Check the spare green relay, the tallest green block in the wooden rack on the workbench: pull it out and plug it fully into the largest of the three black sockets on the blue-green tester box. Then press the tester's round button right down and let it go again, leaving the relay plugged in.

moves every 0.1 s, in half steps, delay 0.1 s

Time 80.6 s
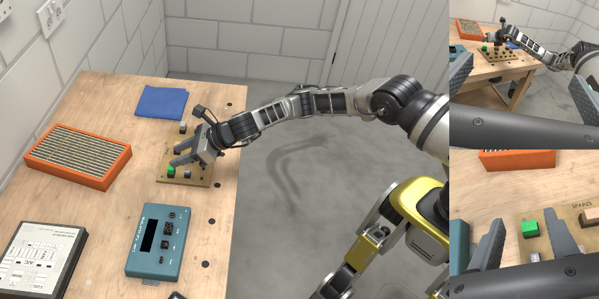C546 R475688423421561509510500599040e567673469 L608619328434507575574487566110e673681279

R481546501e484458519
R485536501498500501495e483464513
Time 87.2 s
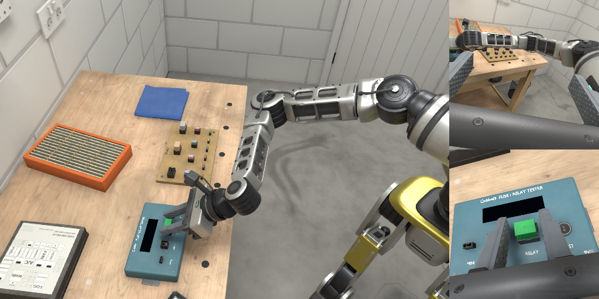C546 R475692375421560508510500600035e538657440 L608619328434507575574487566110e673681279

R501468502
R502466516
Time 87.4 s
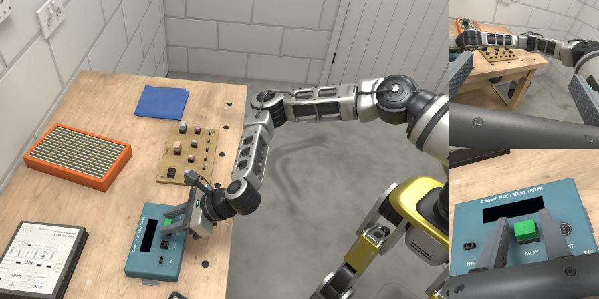C546 R475691375420560508510500600035e538657441 L608619328434507575574487566110e673681279

R506478534500500500482
R508498544
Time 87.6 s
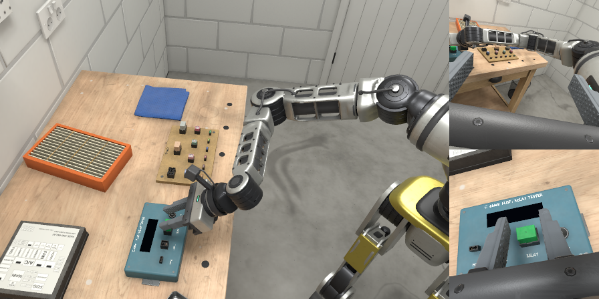C546 R475687376420559508510500600035e537655442 L608619328434507575574487566110e673681279

R508516546500500500474
R504532535
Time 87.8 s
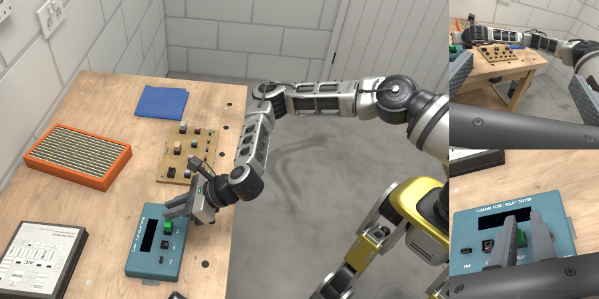C546 R476687381420560508510500600017e539654447 L608619328434507575574487566110e673681279

R502542518
R500538506
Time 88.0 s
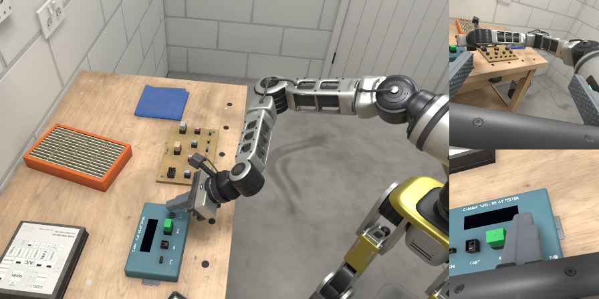C546 R476690385420559508510500600000e540653450 L608619328434507575574487566110e673681279

R500528500
R500516500
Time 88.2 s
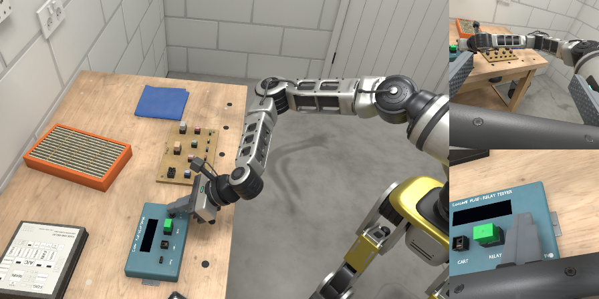C546 R476694386420559508510500600000e541654451 L608619328434507575574487566110e673681279

R500506500
R500500500
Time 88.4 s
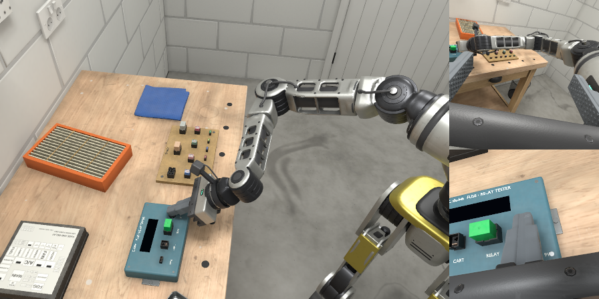C546 R476696386420559508510500600000e541655451 L608619328434507575574487566110e673681279

hold
hold
R500504500
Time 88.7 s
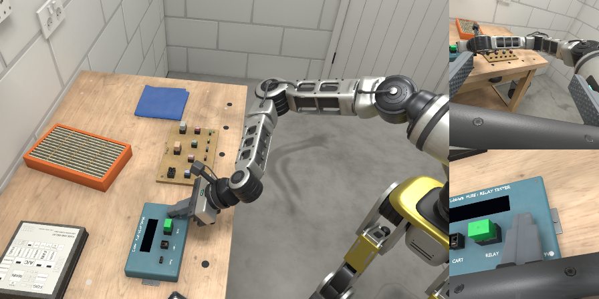C546 R476696386420559508510500600000e541655451 L608619328434507575574487566110e673681279

R500512500e497496499
R500514500e497494497
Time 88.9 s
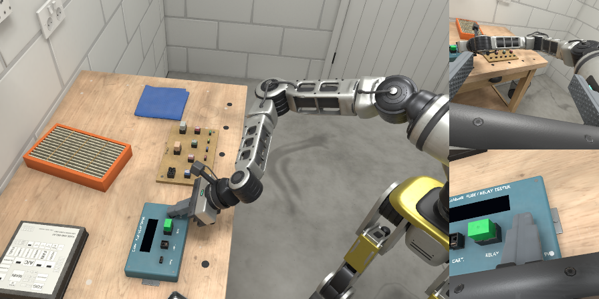C546 R476697386420559508510500600000e541655451 L608619328434507575574487566110e673681279

R500514500e497496499
Re497496499
